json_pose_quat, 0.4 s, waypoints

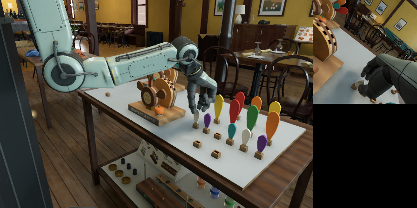R 517 218 99, -1 0 -100, 74 67 0, 24, tips 20 35 148, 30 77 150, 8 78 149, -13 49 79. Base. Camera 370 -538 420, -2 93 -38, 100 2 1
{"arm": {"position": [0.517, 0.218, 0.099], "rotation": [0.003, -0.405, -0.914, 0.001], "gripper": 0.024, "thumb": [0.020, 0.035, 0.148], "index": [0.030, 0.077, 0.150], "middle": [0.008, 0.078, 0.149], "ring": [-0.013, 0.049, 0.079]}, "base": [0.000, 0.000, 0.000]}

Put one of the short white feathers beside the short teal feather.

{"arm": {"position": [0.517, 0.217, 0.087], "rotation": [0.001, -0.406, -0.914, 0.002]}}
